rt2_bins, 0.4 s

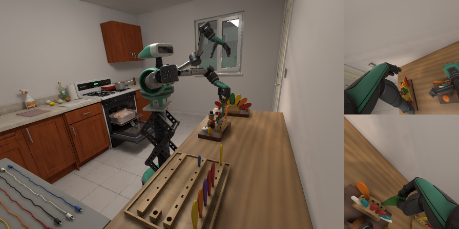R 515 -232 1114, -2 -21 -98, 95 -30 4, 0, tips 15 37 124, 23 53 125, 6 52 125, -10 42 56, -22 41 51. L 491 -39 1394, 0 0 -100, -100 0 0, 96, tips 15 12 123, 21 -106 124, 4 -106 125, -13 -107 122, -28 -104 102. Base. Camera 452 -1299 1402, -25 91 -33, 97 24 -8

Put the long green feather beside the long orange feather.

0 129 132 121 128 128 128 255 127 127 129 128 128 128 128 128 128 128 129 127 128 128 128 128 128 128 128 128 128 0 128 128 128 128 128 128 128 128 128 128 128 128 128 128 128 128 128 128
